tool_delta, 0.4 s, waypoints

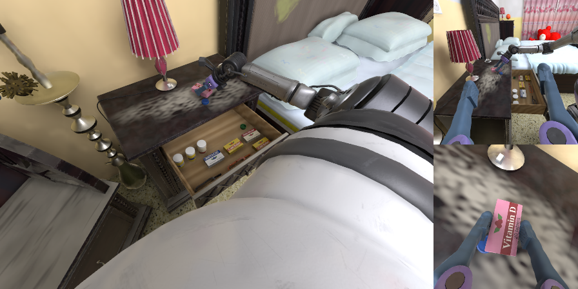R -63 448 636, -59 71 39, 55 0 83, 45. L -411 190 230, 76 7 64, 64 -23 -73, 100. Camera 649, 0 81 59, 100 0 0

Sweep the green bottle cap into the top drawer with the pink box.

R534468535508500492499 L500500500500500500500
